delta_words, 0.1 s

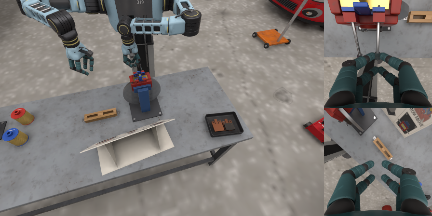R -361 516 564, 0 100 -2, -41 -2 -91, 15, tips 18 -16 131, 19 16 131, -19 15 131, -19 -15 131. L -169 613 726, 0 100 0, -96 0 -27, 6, tips 18 10 130, 19 -12 131, -19 -5 130, -19 6 130. Base. Camera 883, 1 83 56, 100 -1 0

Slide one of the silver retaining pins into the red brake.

R right 0 open 1t500500500i500500500m500499500r500500500 L right 4 near 14 tipaway 0 close 6t500493496i500512494m500511494r500489494 B500500500
